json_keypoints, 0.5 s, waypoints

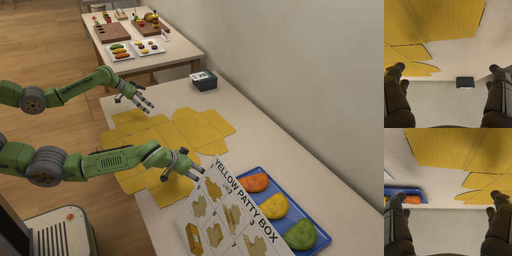R 730 -329 871, 69 14 -71, -20 98 0, 126, tips 18 -86 139, 18 87 139, -18 86 139, -18 -87 139. L 701 184 870, 71 -6 -71, 8 100 0, 126, tips 18 85 140, 18 -88 138, -18 -88 138, -18 88 138. Base. Camera 428 -913 1618, 33 69 -65, 90 -44 0
{"right": {"points": [646.9, -345.7, 955.7, 744.4, -400.9, 871.0, 715.6, -257.6, 870.6], "thumb": [18.4, -86.0, 139.2], "index": [18.4, 87.3, 138.6], "middle": [-18.4, 86.4, 139.3], "ring": [-18.4, -87.3, 138.7]}, "left": {"points": [616.5, 191.4, 954.9, 707.3, 257.0, 870.1, 695.0, 111.4, 870.2], "thumb": [18.4, 85.4, 139.6], "index": [18.4, -87.6, 138.3], "middle": [-18.4, -87.6, 138.3], "ring": [-18.4, 87.7, 138.3]}, "base": [0.0, 0.0, 0.000]}

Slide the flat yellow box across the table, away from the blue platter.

{"right": {"points": [654.1, -359.4, 921.2, 751.0, -412.1, 836.6, 723.7, -274.3, 836.1], "thumb": [18.4, -68.8, 146.7], "index": [18.4, 66.0, 146.2], "middle": [-18.4, 67.6, 146.5], "ring": [-18.4, -64.6, 146.2]}, "left": {"points": [622.5, 201.6, 921.1, 712.9, 264.7, 836.1, 701.1, 124.2, 836.2], "thumb": [18.4, 69.2, 146.3], "index": [18.4, -65.6, 146.1], "middle": [-18.4, -65.6, 146.1], "ring": [-18.4, 65.3, 146.2]}}
